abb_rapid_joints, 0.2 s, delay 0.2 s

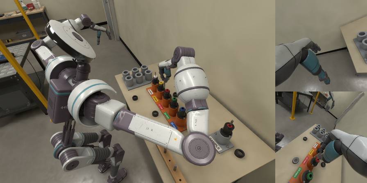R joints 98 71 -45 123 114 -79 -26, 547 -247 307, 0 2 -100, 21 98 2, 0, tips 21 44 152, 25 69 155, 9 55 79. L joints 95 96 -46 110 89 -70 16, 603 587 330, 0 0 -100, -100 0 0, 119, tips 22 14 152, 30 -130 154, 6 -130 154. Torso joints 386. Camera -47 -740 916, 44 59 -68, 74 -66 -10
T_ROB_R: MoveAbsJ [97.8,71.1,-45.0,122.7,113.6,-79.2,-25.6], vmax, fine, tool0;
T_ROB_R: g_MoveTo 0.0;
T_ROB_R: Set_thumb [21.3,44.0,152.4];
T_ROB_R: Set_index [24.7,69.0,154.5];
T_ROB_R: Set_middle [8.9,54.9,78.8];
T_ROB_L: MoveAbsJ [94.8,96.1,-46.4,109.8,88.6,-70.1,16.3], vmax, fine, tool0;
T_ROB_L: g_MoveTo 119.0;
T_ROB_L: Set_thumb [21.6,13.5,151.9];
T_ROB_L: Set_index [29.9,-129.7,153.6];
T_ROB_L: Set_middle [5.8,-130.2,154.5];
Set_torso [385.8];

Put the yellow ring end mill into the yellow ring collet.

T_ROB_R: MoveAbsJ [104.0,59.1,-49.8,119.9,99.8,-77.8,-6.3], vmax, fine, tool0;
T_ROB_R: Set_thumb [22.4,52.1,149.9];
T_ROB_R: Set_index [26.5,60.2,151.5];
T_ROB_R: Set_middle [8.9,54.9,78.7];
T_ROB_L: MoveAbsJ [94.7,96.2,-46.5,109.8,88.7,-69.8,16.3], vmax, fine, tool0;
